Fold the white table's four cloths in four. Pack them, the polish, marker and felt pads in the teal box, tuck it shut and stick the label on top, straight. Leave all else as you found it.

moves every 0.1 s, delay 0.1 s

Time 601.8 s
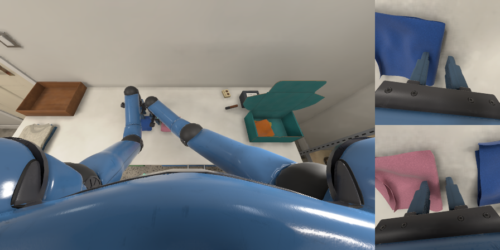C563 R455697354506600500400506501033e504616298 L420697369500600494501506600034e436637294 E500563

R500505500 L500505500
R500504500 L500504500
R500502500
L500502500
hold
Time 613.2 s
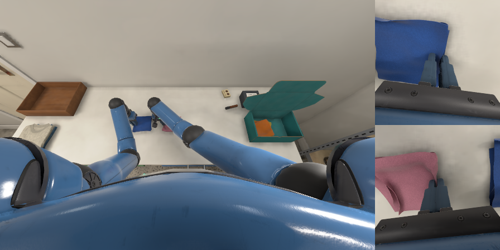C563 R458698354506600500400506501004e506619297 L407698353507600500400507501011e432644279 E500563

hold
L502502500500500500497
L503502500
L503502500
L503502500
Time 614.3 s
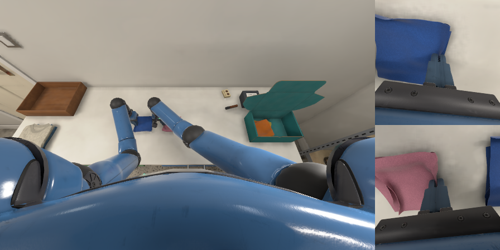C563 R458698354506600500400506501004e506619297 L408698353507600500400507501002e433644279 E500563

L499498500
L499497500500500499520
L498495500
L498495500500500500507
L497495500
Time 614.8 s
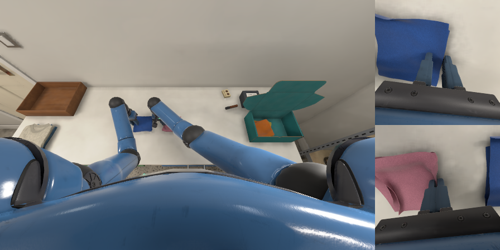C563 R458698354507600500400506501004e506619297 L408697353507600499400507501028e432644279 E500563

L497496501500500499508
L498496501
L499498500500500499500
L499503500
L500508500
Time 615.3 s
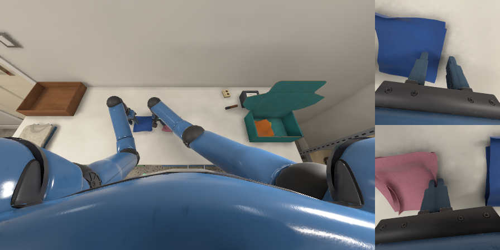C563 R458698354507600500400507501004e506619297 L407695353509600500400509501037e431644280 E500563

L500508500
L500506500
L500505500
hold
L500503500
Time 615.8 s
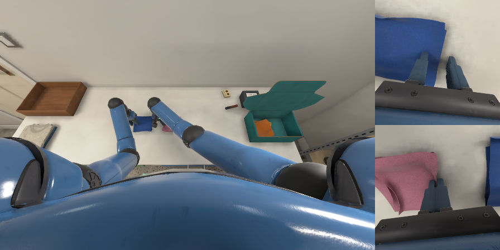C563 R458698354506600500400506501004e506619297 L406698354509600500400509501037e431644280 E500563

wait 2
L501503500500500499496
L502503500500500498492
L503503500
L504503500500500498488
L505503500500500497500
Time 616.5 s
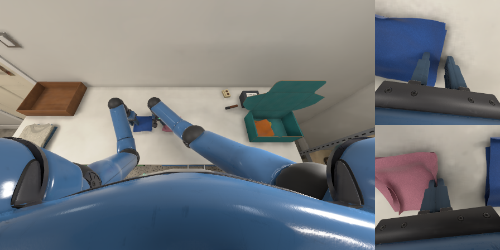C563 R458698354507600500400507501004e506619297 L407698354509600500400509501027e431644280 E500563

L505503500500500496495
L505503500500500496500
L506503500500500496494
hold
L505503499500500498494
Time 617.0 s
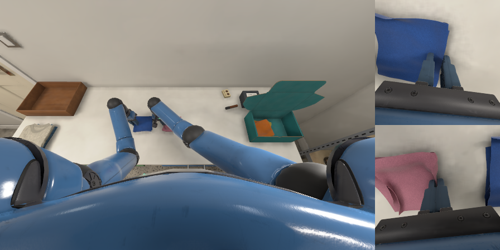C563 R458698354507600500400507501004e506619297 L408698354513599500401513501017e431644280 E500563

L506503499
L505503500499500499497
L505503500
L505502500500500499497
L505502500
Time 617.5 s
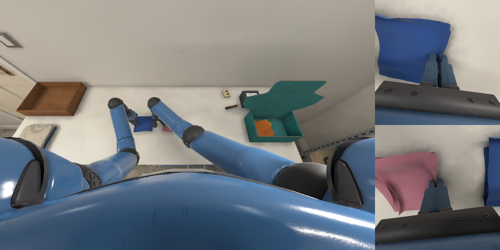C563 R458698354507600500400507501004e506619297 L409698354514599500401514501004e431644280 E500563

L503502500
L503502500
L503502500
hold
hold
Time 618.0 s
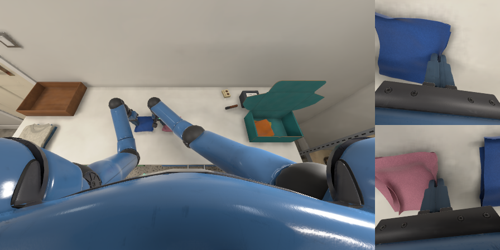C563 R458698354506600500400506501004e506619297 L411698353514599500401514501004e432644280 E500563

hold
R501500500 L501500500
R501494500e501493500 L501494500e500492499
R501485500e501484500 L500484500500500500495e500483500
R500477499e501480499 L500476500e500479500
R500474498e502482499 L500474499e500479500
R500477499e501481500 L501477499e500479500
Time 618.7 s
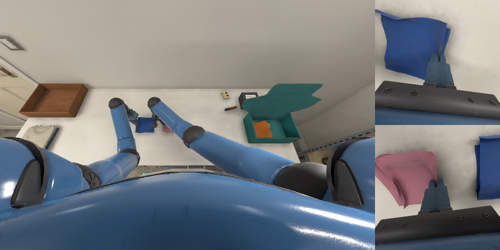C563 R458698354507600500400507501003e507620296 L411698353514599499401514501002e432644279 E500563

R500480500e500479501 L500480500e500480500
R500480500e500480501 L500481501e500480500
R500483500e500479501 L500484501e500480500
R500491500e499482502 L500491500e500484500
L500497499
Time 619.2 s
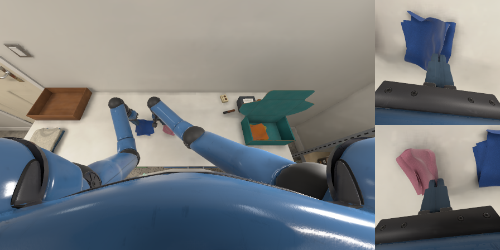C563 R458698354507600500400507501003e507620296 L411698353514599500401514501002e432644279 E500563

hold
hold
hold
hold
hold
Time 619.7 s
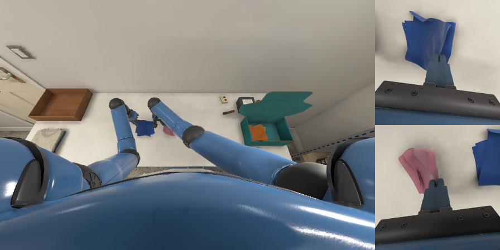C563 R458699354507600500400507501003e506620296 L411699353514599500401514501002e432644279 E500563

hold
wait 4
L497504500500500495500
L495508500500500491500
L493510501501500490500
L494510501501500490500
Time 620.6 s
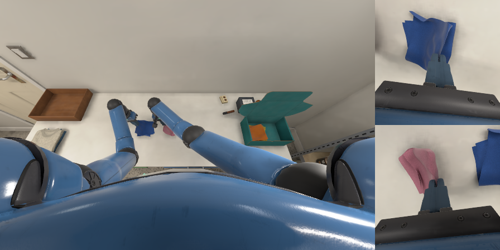C563 R458699354507600500400507501003e506620296 L409701353521598499402521501002e429643281 E500563

L495509501500500489500
L495509500500500489500
L495509500500500490500
L496510500500500490500
L496511500500500490500
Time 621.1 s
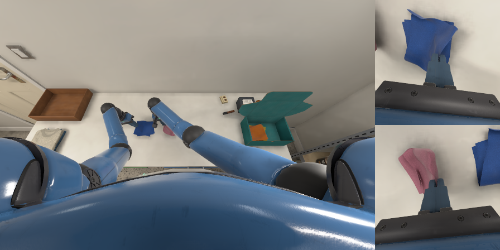C563 R458699354507600500400507501003e506620296 L407706354540591499409540501002e422639286 E500563

L496510501500500490500
L497508501500500490500
L499506500500500490500
L501505499500500494500
L502504500
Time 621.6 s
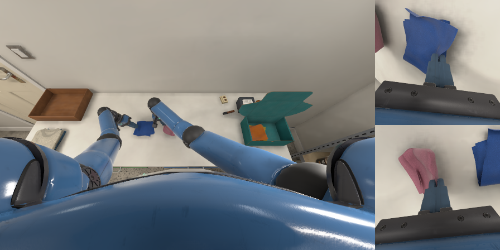C563 R458699354507600500400507501003e506620296 L405712354558582499418558501002e412630294 E500563

L504503499500499500500
L506502500
L508502500499499500500
L508502500
R500500500 L505501499
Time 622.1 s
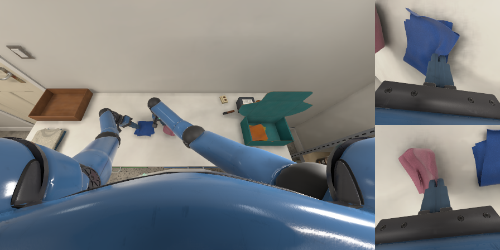C563 R458699354507600500400507501003e506620296 L407713354559581499419559500002e412630295 E500563

hold
L500499500
hold
hold
L496499500500498500500
L492499499501497501500
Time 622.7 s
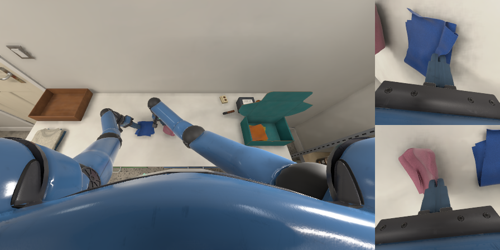C563 R458699354507600500400507501003e506620296 L409714354559581499419559499002e413631294 E500563

L491498499501497501500
L494499498500496501500
L498499497500495500500
L500500497501495499500
L500499497501495498500
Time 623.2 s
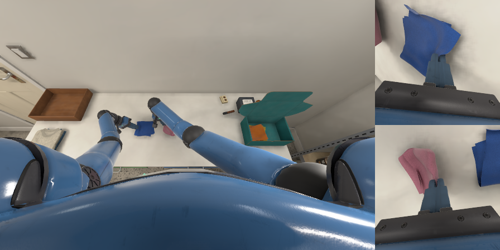C563 R458699354507600500400507501003e506620296 L405713353558581505419558494002e414633291 E500563

L501499496500495498500
L502499495500495498500
L502500494500495498500
L502500494500495498500
L503500494500495498500
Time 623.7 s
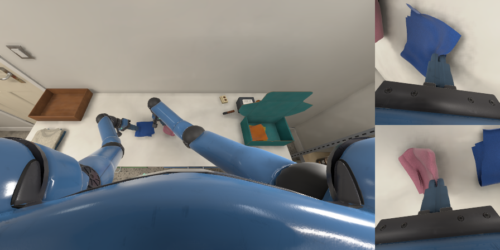C563 R458699354507600500400507501003e506620296 L406713351560579511422561486002e415637285 E500563

hold
hold
L500500500
hold
hold
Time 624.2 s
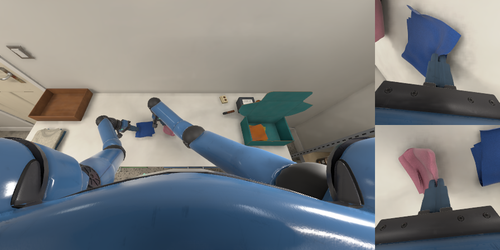C563 R458699354507600500400507501003e506620296 L407713349561578513423562484002e417639283 E500563

hold
L501499501500498500500
L502500503500495499500
L502501504501495499500
L502500503501495499500
L502500503500495499500
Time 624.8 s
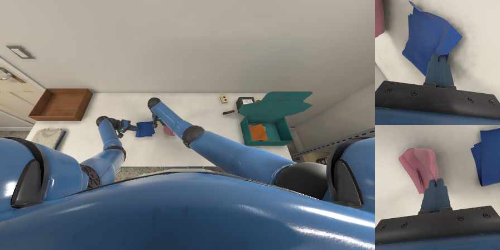C563 R458699354507600500400507501003e506620296 L407714351560578517425563480002e417639282 E500563

L502500503500495499500
L502500503501495499500
L501500503501495499500
L501500502500497499500
hold
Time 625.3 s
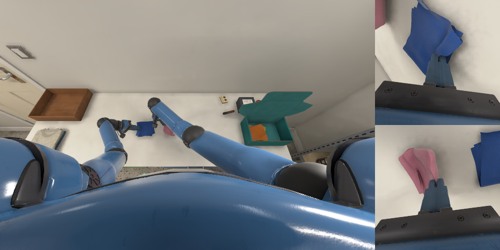C563 R458699354507600500400507501003e506620296 L408714352560577523428564473002e419641280 E500563

L500500500
hold
L500500499500500500510
L500499499500501501508
L499499500499502502516
L498499500499502502500
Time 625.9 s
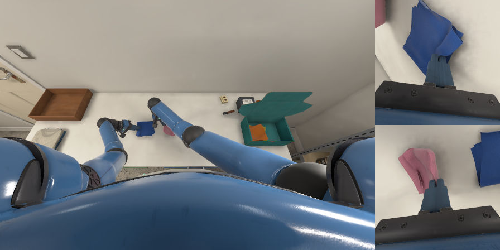C563 R458699354507600500400507501003e506620296 L408714352560577522428564473005e419641280 E500563

L497498500499502502509
L494498500499503504500
L490498500498504507505
L487498500498505508500
L486497500498505507500
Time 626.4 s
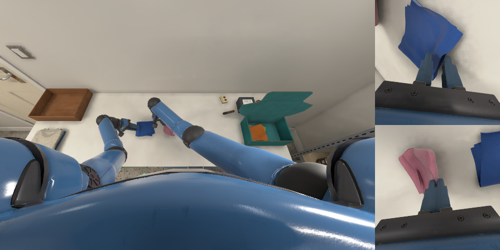C563 R458699354507600500400507501003e506620296 L404713352554582517421557476022e418640281 E500563

L488497499498504507500
L491497500498505507503
L496496501499509507500
L499494502500513507500
L500493503500514506500
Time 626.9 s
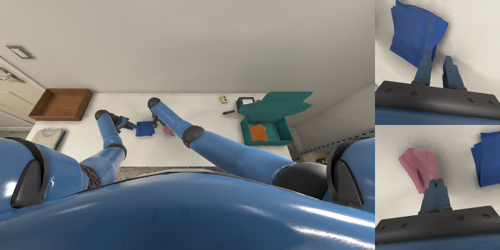C563 R458699354507600500400507501003e506620296 L400711353544589508412545486025e418638284 E500563

L500492504501514506500
L501491504501515506500
L501491505500515506503
L502491507500515506500
L502491506501514506504
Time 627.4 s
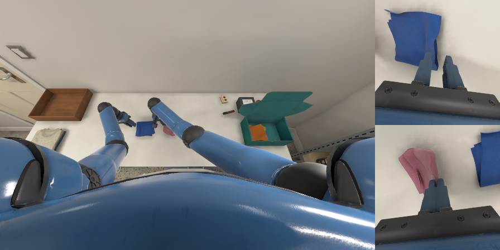C563 R458699354507600500400507501003e506620296 L400706356533594497407533515025e420636289 E500563

L502492506501514506500
L502494506501514506505
L503495507501515506500
L502497506501515506500
L503498505501516505500
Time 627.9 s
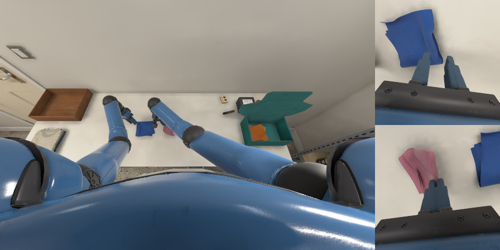C563 R458699354507600500400507501003e506620296 L401703359522597492411523539030e422636292 E500563

L504499505501517503500
L504500505502517501500
L504501505502517501500
L505501505502517501500
L506501505502517501500
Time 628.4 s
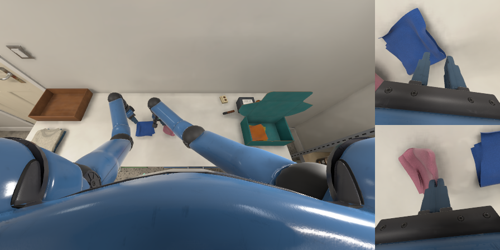C563 R458699354507600500400507501003e506620296 L403703362514598489427518566030e425635295 E500563

L506502505502517501500
L507502505502517501500
L507502505502518502500
L507503505502518502503
L508504505502517501500
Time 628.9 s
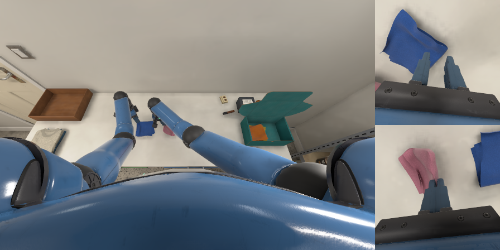C563 R458699354507600500400507501003e506620296 L407705365508599489453513587030e427634296 E500563

L508504505502517501500
L509505504502517501500
L509506504502517501500
L509507504502517501500
L509507504502516501500
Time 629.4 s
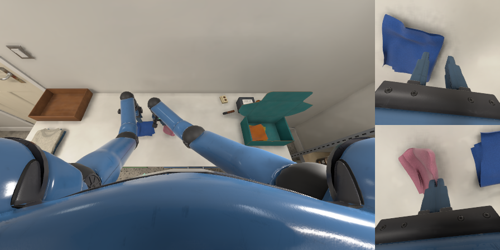C563 R458699354507600500400507501003e506620296 L411708367503600491484509598033e430634297 E500563

L505505503502510501500
hold
hold
hold
L499505498
L498510497
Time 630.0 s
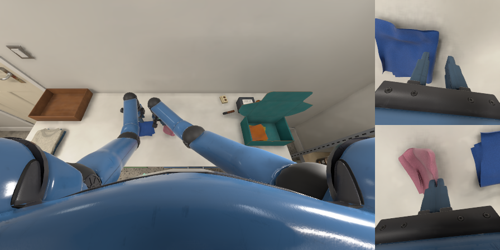C563 R458699354507600500400507501003e506620296 L413710368501600493496507600033e432635297 E500563

L498511497500499500500
L498509498
L499507499500499500500
L500506500
L500505500
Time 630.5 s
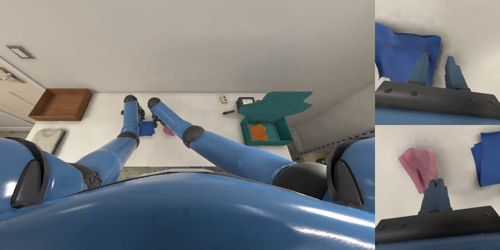C563 R458699354507600500400507501003e506620296 L412715367501600493495507600033e431634297 E500563

L500504500
L500504500
L500503500
hold
hold
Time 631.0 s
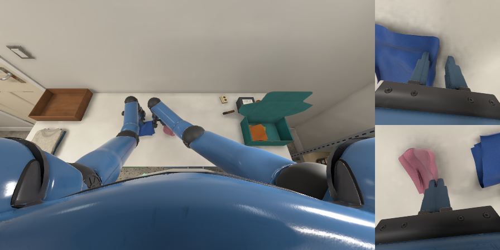C563 R458699354507600500400507501003e506620296 L412717368501600493495507600033e431634298 E500563

hold
L500502499500500500496
L500502498500500500492
L501502497
L501502496499500500488
L500501496
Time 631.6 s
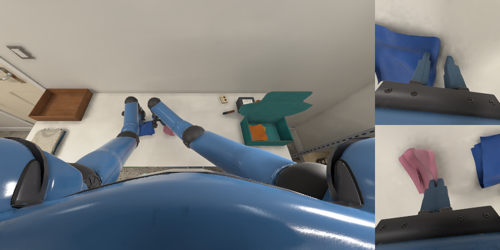C563 R458699354507600500400507501003e506620296 L412717367501600493495507600025e431634298 E500563

L500501496500500500495
hold
L501502497499500500496
L501502496
L500501496500500500496
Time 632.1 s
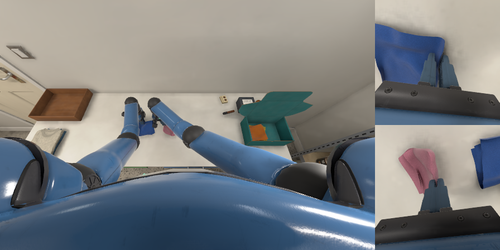C563 R458699354507600500400507501003e506620297 L412717366500600493495507600013e432635297 E500563

hold
L500502497500500499497
L501502496
hold
L500502497
